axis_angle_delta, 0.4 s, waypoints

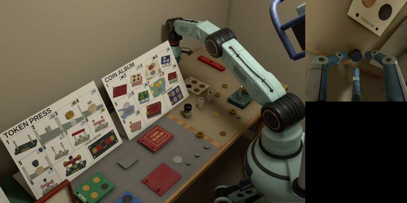R 406 -531 49, 5 6 -100, 60 80 8, 50, tips 0 -33 146, 29 17 147, -28 16 147. Base. Camera 343 1015 1132, 8 -76 -65, -99 -10 0

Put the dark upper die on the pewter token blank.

position: 0.1 0.1 -2.2; rotation: -0.23 -0.13 0.96 0.4; gripper: 5.0; thumb: 0.0 0.0 0.0; index: 0.1 -0.1 0.0; middle: 0.0 0.0 0.0
